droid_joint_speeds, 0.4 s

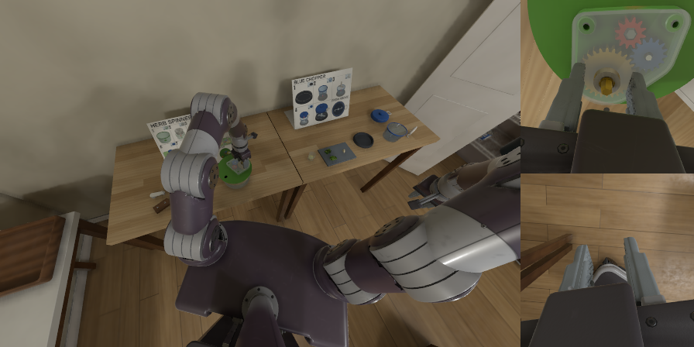R joints 46 9 17 115 0 18 0, 337 -477 316, 23 -25 -94, -72 -70 1, 34. L joints 1 39 31 81 0 29 135, 483 199 133, 0 0 -100, 69 73 0, 44. Torso joints 891. Base. Camera 8 12 871, 50 10 -86, 20 -98 0

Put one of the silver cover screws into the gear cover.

[0.00, 0.00, 0.00, 0.00, 0.01, 0.00, -0.01, 0.64, -0.01, -0.10, -0.02, 0.05, 0.00, 0.06, 0.01, 0.54, 0.000, 0.000, 0.000, 0.000]
